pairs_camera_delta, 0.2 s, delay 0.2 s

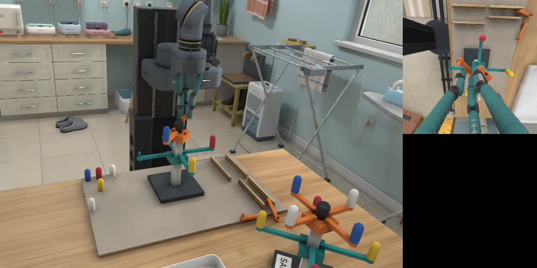R -51 -64 1042, -9 90 43, 93 23 -29, 18. Base. Camera 1467, 9 -90 -43

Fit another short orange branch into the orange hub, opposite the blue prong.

position x=-2 y=+13 z=+3 rotation rx=-0.7 ry=+0.0 rz=+0.0 grip=-9 | base forward=+0 left=+0 turn_left=+0.0
